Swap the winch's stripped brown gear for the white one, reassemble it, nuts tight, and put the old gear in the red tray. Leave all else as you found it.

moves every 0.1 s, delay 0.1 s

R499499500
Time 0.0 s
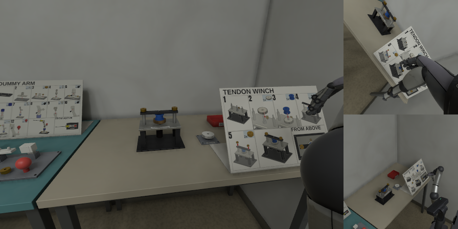C519 R586529323500600500471500596080t513490603i518589604m503589605r489590602e539524274 E483519

R499498500
R499496500e500497500
R499492499e500493500
R499488499e499488500
R499484499e499484500
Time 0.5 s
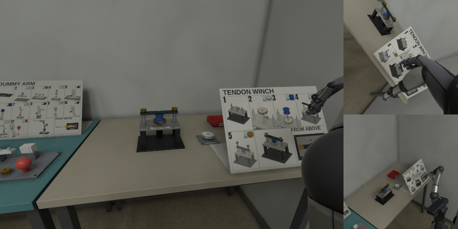C519 R586529323500600500471500596080t513490603i518589604m503589605r489590602e540524274 E483519

R499480500e500480500
R499475500e500476500
R499471500e501473500
R499467499e503471500
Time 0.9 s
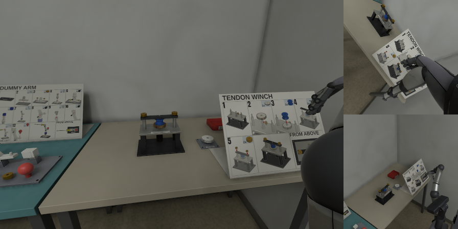C519 R586529323500600500471500596080t513490603i518589604m503589605r489590602e539523274 E483519

R499466499e504471499
R499466500e504472499
R499469500e502472500
R499470500e502472500
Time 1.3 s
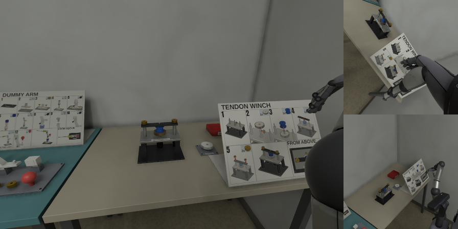C519 R586528323500600500471500596080t513490603i518589604m503589605r489590602e540524274 E483519

R499471499e501472500
R499472499e500472500
R499472499e500472500
R499471500e501472500
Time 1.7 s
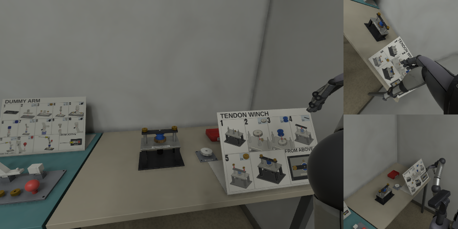C519 R586527323500600500471500596080t513490603i518589604m503589605r489590602e541524274 E483519

R499472500e500472500
R499472500e500472500
R499471500e500472500
R499471500e500472500
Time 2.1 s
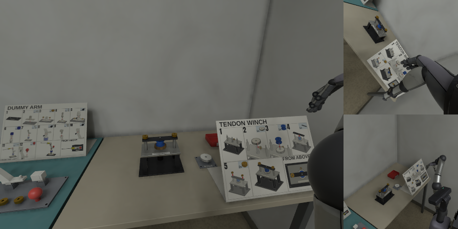C519 R586528323500600500471500596080t513490603i518589604m503589605r489590602e541524273 E483519

R499470499e501472500
R499471499e501472500
R499471499e500472500
R499472500e499472501
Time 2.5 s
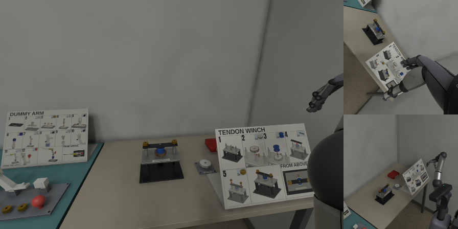C519 R586527323500600500471500596080t513490603i518589604m503589605r489590602e541524273 E483519

R499471500e500471500
R499471500e500471500
R499470499e501471500
R499471499e500472500
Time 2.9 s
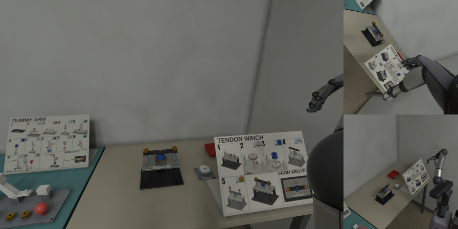C519 R586528323500600500471500596080t513490603i518589604m503589605r489590602e541523274 E483519

R499471499e500472500
R499471500e500472500
R499470500e501471500
R499470500e501471500
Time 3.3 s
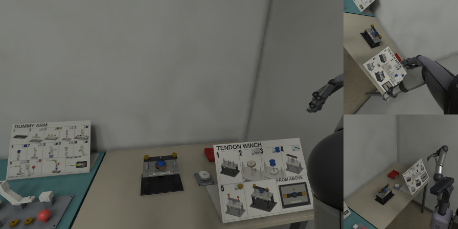C519 R586528323500600500471500596080t513490603i518589604m503589605r489590602e541524274 E483519

R499471499e499471500
R498470499e500471500
R498470499e500472500
R498471500e501472500
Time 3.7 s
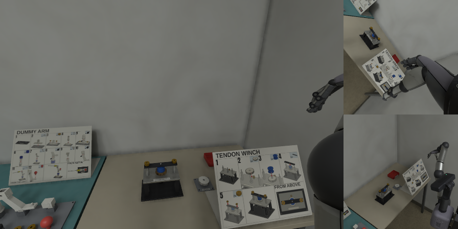C519 R586528323500600500471500596080t513490603i518589604m503589605r489590602e541524274 E483519

R499472500e500472500
R499471500e501472500
R499471499e501472500
R499472499e500473500
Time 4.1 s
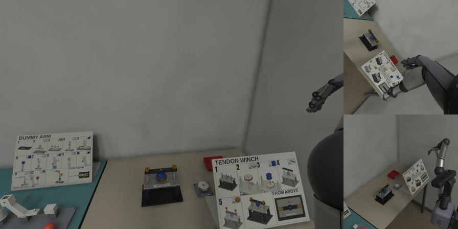C519 R586528323500600500471500596080t513490603i518589604m503589605r489590602e541524273 E483519

R499473499e500473500
R499473500e500473501
R499473500e499472501
R499474500e497471501
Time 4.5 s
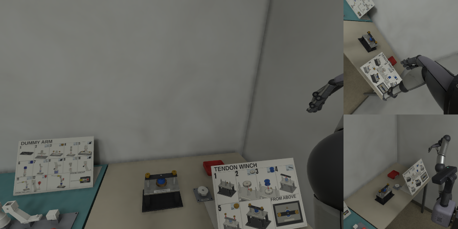C519 R586528323500600500471500596080t513490603i518589604m503589605r489590602e541524273 E483519

R498477499e495472501
R498481499e496477501
R498485499e498484501
R499490500e500490500
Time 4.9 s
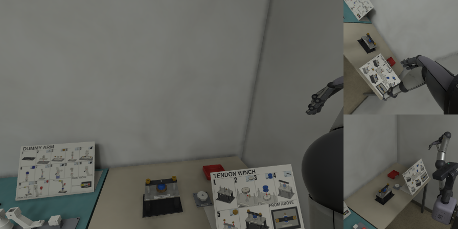C519 R586529323500600500471500596080t513490603i518589604m503589605r489590602e539523274 E483519

R499494500
hold
hold
hold
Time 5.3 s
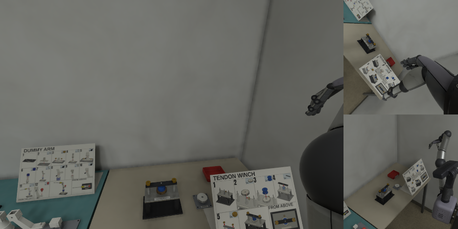C519 R586530323500600500471500596080t513490603i518589604m503589605r489590602e539524274 E483519

R498495499
R499489499e501491500
R499480499e501482500
R499474499e500474500
R498474499e499473501
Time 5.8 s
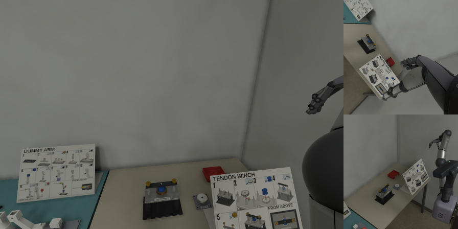C519 R586529323500600500471500596080t513490603i518589604m503589605r489590602e540524274 E483519

R498479500e499478501
hold
hold
hold
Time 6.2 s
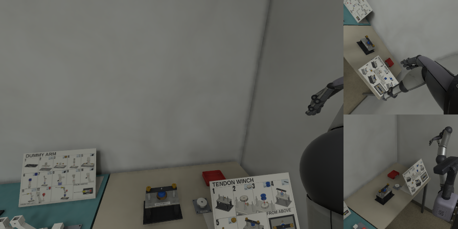C519 R586529323500600500471500596080t513490603i518589604m503589605r489590602e539524274 E483519

hold
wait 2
Rr500496501
R499499499i501500500m501500500r500476499
Ri502500500r501449481
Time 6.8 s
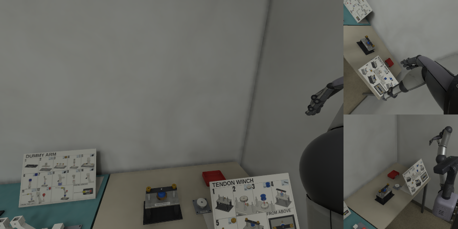C519 R586529323500600500471500596080t513490603i518589604m503589605r489589602e539524274 E483519

Rm502500500r502450459
Rr503470459
Rr502492471
hold
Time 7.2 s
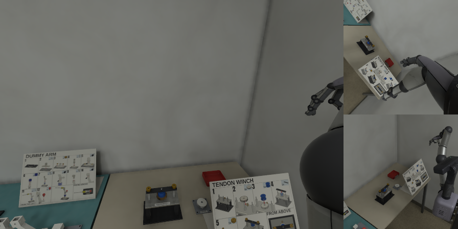C519 R586529323500600500471500596080t513490603i520589604m505589605r492534568e539524274 E483519

Rr500500495
hold
R497499501501499501500
R495499504502498502500r500500499
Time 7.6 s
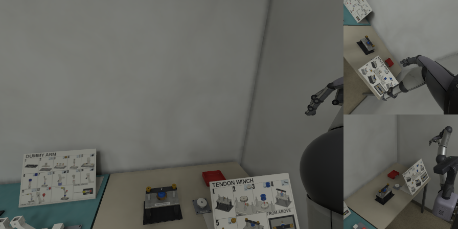C519 R586529323500600500471500596080t513489603i520589604m505589605r492534556e539524274 E483519

R492500508504497504500
R489500512506496506500
R485500516508494509500
R480499520510492512500e502503504
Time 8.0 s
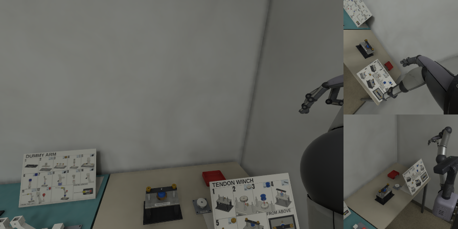C519 R583530326495600504468494594080t513489603i520589604m505589605r492534555e539524274 E483519

R477498524511491514500e502504506
R474496526513490517500e502504507
R471494528515489520500e502503506
R468491528517488523500e502503506
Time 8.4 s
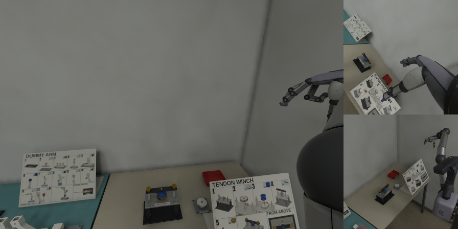C519 R576529334478596515461477589080t513489603i520589604m505589605r492534555e540525275 E483519

R466487527519487526500e502503506
R465483526520486530500e502504507
R466479524520486533500e502504507
R468476521521486536500e502505508
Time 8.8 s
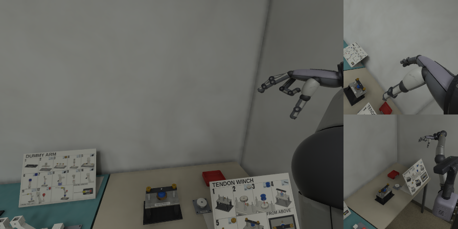C519 R564524344449581528460448575080t513489603i520589604m505589605r492534555e540526277 E483519

R472472518522487538500e502505508
R477469514522487541500e501505508
R484467509523487543500e501505508
R492468506523487546500e501505509
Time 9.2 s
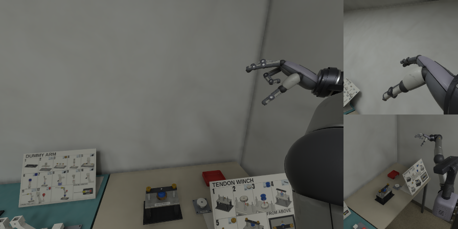C519 R555514350417544533478419554080t513489603i520589604m505589605r492534555e540527279 E483519

R501470502524489548500e500506509
R509474500523490550500e499506509
R517480497523492551500e498506508
R525489496522493553500e497506508
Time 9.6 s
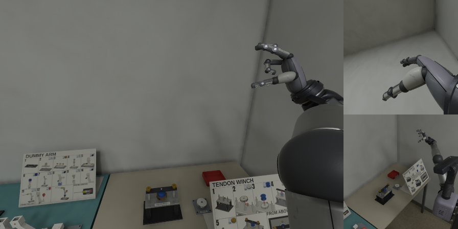C519 R555503351404488526520407531080t513489603i520589604m505589605r492534555e540529282 E483519

R532500495521496554500e497506508
R538513495519498556500e497506508
R541527495517500557500e496505508
R542541494514502557500e496505508
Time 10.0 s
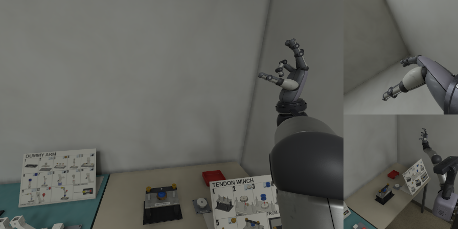C519 R566501349429431512570430513080t513489603i520589604m505589605r492534555e539531285 E483519

R542555493512504557500e498505507
R545568488511507558500e502505506
R551581479512509559500e510505505
R558593467514513560500e522505503
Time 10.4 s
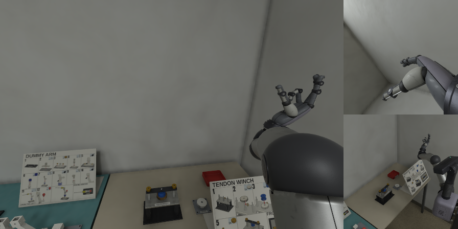C519 R583518347485401502599485503080t513489603i520589604m505589605r492534555e539532287 E483519

R560606456517517561500e534507501
R553622451516520563500e543511501
R535642458511520568500e548518504
R507662476502515576500e548528510
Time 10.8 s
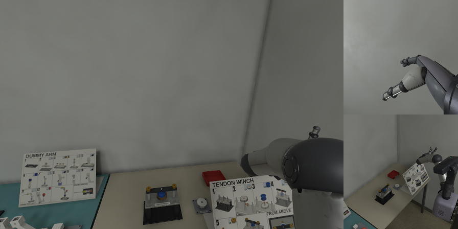C519 R601548335541410486590543490080t513489603i520589604m505589605r492534555e547535288 E483519

R475670496494506581500e544536515
R447663508492499582500e539541516
R425645511494495580500e536542514
R412622509497495576500e534540509
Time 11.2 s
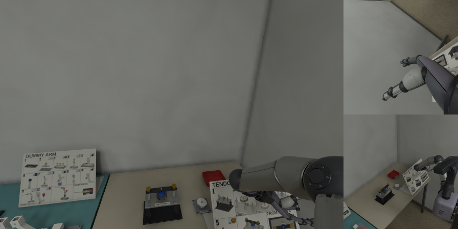C519 R598609331596481481515597479080t513489603i520589604m505589605r492534555e561545292 E483519

R404597508501496572500e532538505
R403573508505499567500
R405550510508502561500
R412530513510504556500
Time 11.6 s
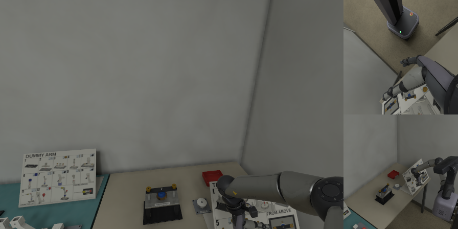C519 R568644334582555484443579479080t513489603i520589604m505589605r492534555e571557295 E483519

R422513516511506550500
R433501519511508544500
R445492520511509538500
R455487520511509533500
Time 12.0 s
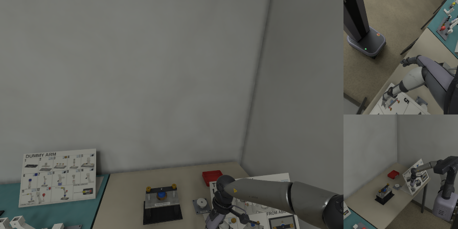C519 R541650339540591488408539491080t513489603i520589604m505589605r492534555e578566294 E483519

R465484519510509528500
R474484517509508523500
R482485515508507517500e511513493
R488488511506505513500
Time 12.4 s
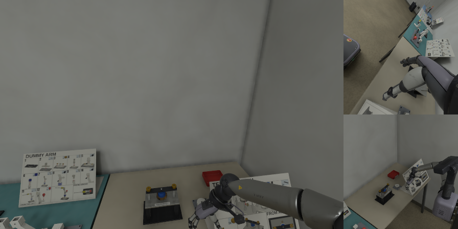C519 R529645346510599496401510503080t513489603i520589604m505589605r492534555e583571291 E483519

R492491507504504508500
hold
R498497501501501502500
R499499500
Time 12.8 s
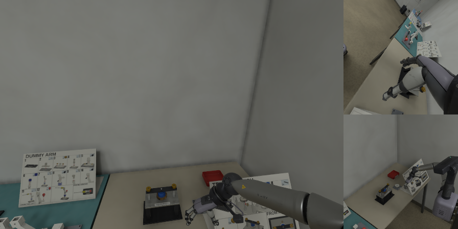C519 R526643348500600500400500507080t513489603i520589604m505589605r492534555e585574290 E483519

hold
hold
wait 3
R498499498
hold
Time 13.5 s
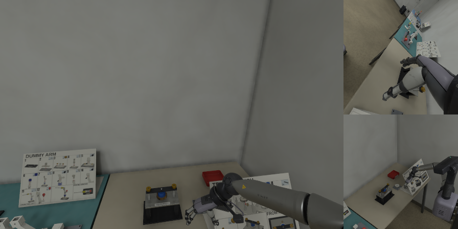C519 R526643349500600500400500507080t513489603i520589604m505589605r492534555e585574290 E483519

hold
hold
hold
B505501500
B515502499
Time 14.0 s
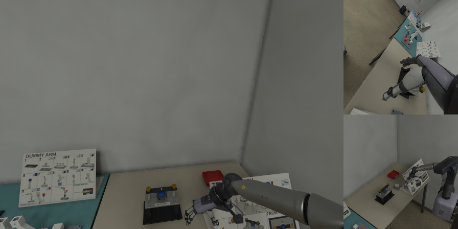C519 R526643348500600500400500507080t513489603i520589604m505589605r492534555e585574290 E483519

B528504498
B541506497
B551508496
B559509495
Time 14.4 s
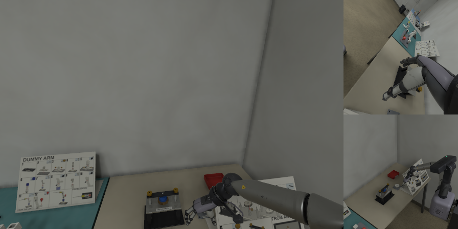C519 R525642349500600501400500507080t513489603i520589604m505589605r492534555e584574291 E483519

B564510495
B566510495
B564510495
B561509496
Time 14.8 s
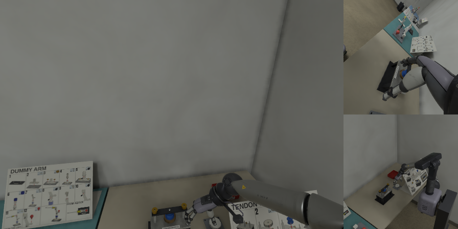C519 R526643348500600500400500507080t513489603i520589604m505589605r492534555e585574290 E483519

B555508496
B546507497
B535506497
B522504498
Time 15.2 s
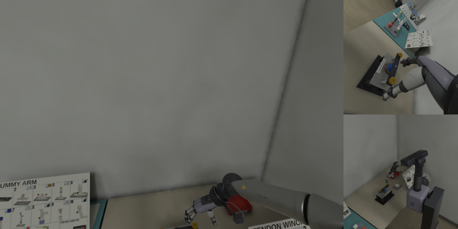C520 R526643348500600500400500507080t513489603i520589604m505589605r492534555e586574288 E483519

B509501499
hold
R501498497
hold
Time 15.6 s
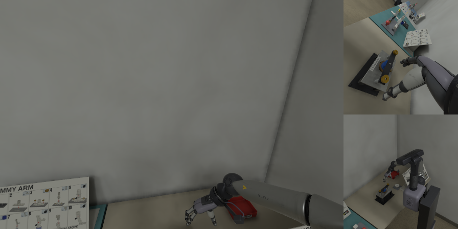C520 R526643347500600500400500507080t513489603i520589604m505589605r492534555e586574288 E483519

hold
hold
hold
hold
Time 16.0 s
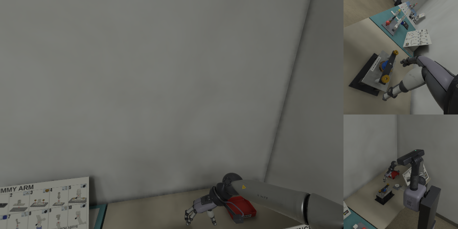C520 R526643348500600500400500507080t513489603i520589604m505589605r492534555e585574289 E483519

E500502
E496519
E491548
E484582
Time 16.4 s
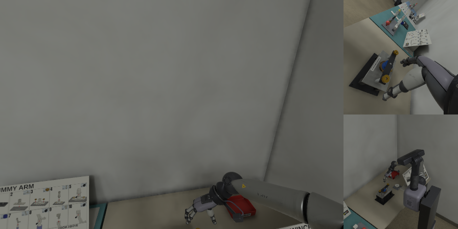C520 R526642348500600500400500507080t513489603i520589604m505589605r492534555e585574290 E483520

E480608
E478616
E480605
E486575
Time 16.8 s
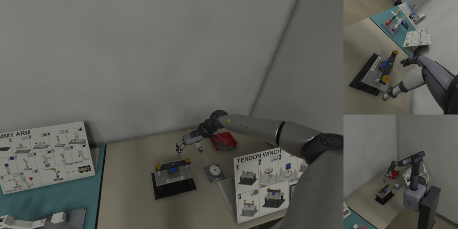C542 R517633352500600500400500500080t513489603i520589604m505589605r492534555e580565298 E479542

hold
hold
hold
hold
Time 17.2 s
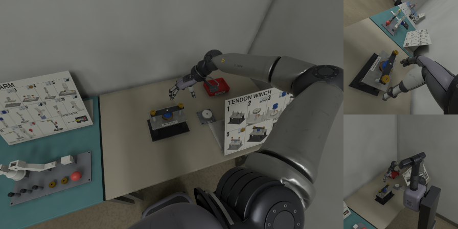C557 R511628356500600500400500495080t513489603i520589604m505589605r492534555e577560305 E476557

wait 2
R499500499t500501500i500499500m500499500
R498507500t500509501i500488501m500491500
R497514500t500511501i500485501m500488500
R496523501500499500500t500515501i500487501m500488500
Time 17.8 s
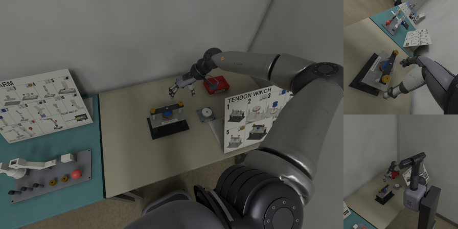C557 R510629356500600500400500495076t513494604i520582605m505585605r492534555e576560305 E476557

R496528501t500513500i500488500m500488500
R496530501t500512500i500490500m500488500
R496529501t500502500i500499500m500495500
R497524500t501514499i500495500m500494499r500500499
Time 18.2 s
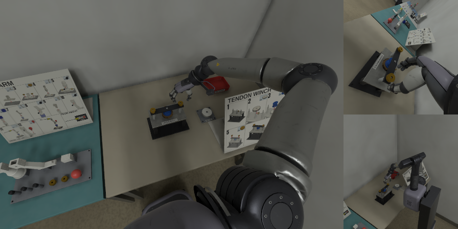C557 R509638357500600500400500494046t513509604i520567606m505570605r492534555e574562308 E476557

R498519499t500503500i500497500m500497500r500500501
R499512499t500504500m500496500r500500501
Rt501516497i499490498m500490498r500500499
Rt500499500i500500499m500499500r500500499
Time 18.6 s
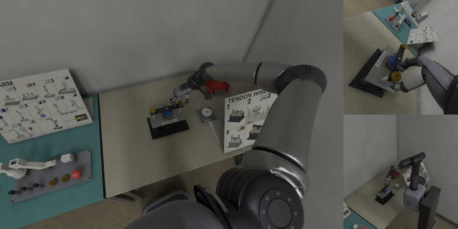C557 R509644357500600500400500494037t513515604i520564606m505565605r492534556e572565310 E476557

Ri500502500
Rt499491501i501505501m500504501r500500501
Rt499496500
R500499500500499500500t500509500i500492500m500491500
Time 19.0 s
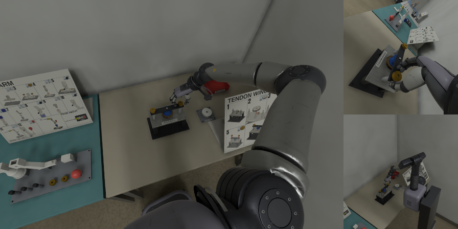C557 R509645357500600500400500494037t513514604i520564605m505565605r492534555e572565310 E476557

R500498500500497500500t500513500i500488500m500488500
R499498500500496500500i500488500m500489500
R499499500500495500500t500506499i500496499m500498499r500500499
R499499500500494500500t501514495i499496498m500496497r500500497
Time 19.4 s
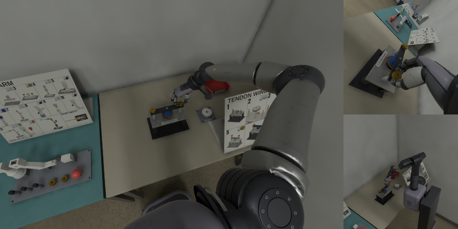C557 R509644357500600500400500491020t513522605i520554606m505555606r492534556e571565310 E476557

R499499500500493500500t502523491i498492497m499492496
R498499500500481500500t502523491i498491497m499491496
R498498500500461499500t501523491i499488496m499489496r500500498
R498499500500442499500i499488496r500500498
